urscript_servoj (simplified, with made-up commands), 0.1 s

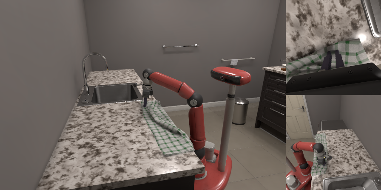R joints 113 -1 34 72 3 103 -19, 141 -364 925, 6 -10 -99, -86 -50 0, 14. Torso joints 183. Camera 1134 317 1415, -77 -54 -33, -57 82 -3
servoj([1.9684, -0.0144, 0.5863, 1.2509, 0.0450, 1.7896, -0.3249])
rq_move(223)
set_torso([0.183])

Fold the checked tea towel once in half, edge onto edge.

servoj([1.9537, 0.0060, 0.5979, 1.2408, 0.0342, 1.7814, -0.3220])
